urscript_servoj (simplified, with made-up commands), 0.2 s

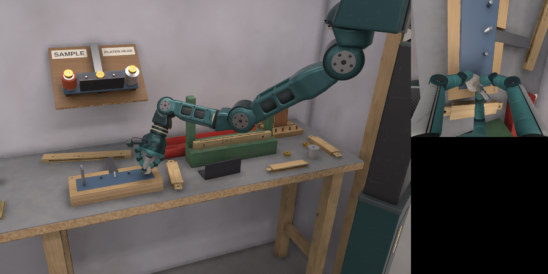R joints -21 46 50 32 -85 67, 638 260 83, 43 5 -90, 55 -80 22, 21, tips 0 -23 151, 8 5 146, -21 12 152. Torso joints 751. Base. Camera -251 1032 745, 56 -71 -42, -78 -63 2
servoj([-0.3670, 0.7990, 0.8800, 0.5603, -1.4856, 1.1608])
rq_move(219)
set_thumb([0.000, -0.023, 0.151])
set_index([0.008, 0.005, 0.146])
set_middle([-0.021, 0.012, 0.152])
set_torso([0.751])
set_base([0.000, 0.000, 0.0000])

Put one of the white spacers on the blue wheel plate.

servoj([-0.3669, 0.7996, 0.8353, 0.5635, -1.4471, 1.1355])
rq_move(245)
set_thumb([0.000, -0.014, 0.148])
set_index([0.007, 0.004, 0.145])
set_middle([-0.008, 0.006, 0.146])
set_base([0.000, 0.000, 0.0004])
